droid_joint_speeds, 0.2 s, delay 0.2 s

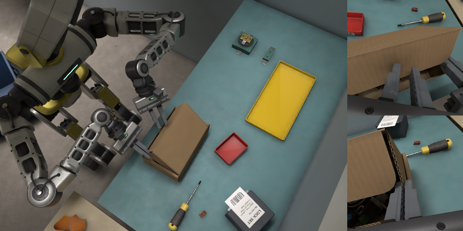R joints 79 32 -86 128 -160 96 90, 485 -76 116, 88 0 -48, -1 -100 -2, 3. L joints 87 35 -72 120 -120 81 55, 473 34 169, 61 -33 -72, -47 -88 -1, 16. Torso joints 293. Base. Camera 744 -248 1099, -25 32 -91, 84 55 -3

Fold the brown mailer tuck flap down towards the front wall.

[0.00, 0.00, 0.00, 0.00, 0.00, 0.00, 0.00, 0.96, 0.15, -0.02, 0.13, 0.03, 0.20, 0.16, 0.03, 0.85, 0.000, 0.000, 0.000, 0.00]
